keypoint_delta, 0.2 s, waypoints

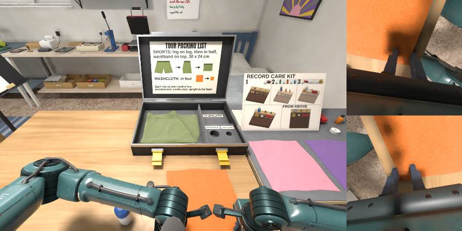R 196 554 132, 0 100 0, 1 0 100, 26. L 0 554 129, 1 100 -1, 0 -1 -100, 27. Base. Head 0 38. Camera 1349, 0 61 79, 100 0 0

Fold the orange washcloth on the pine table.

R500503502501499504501499495 L500503502500499504500499495 B500500500 E500500
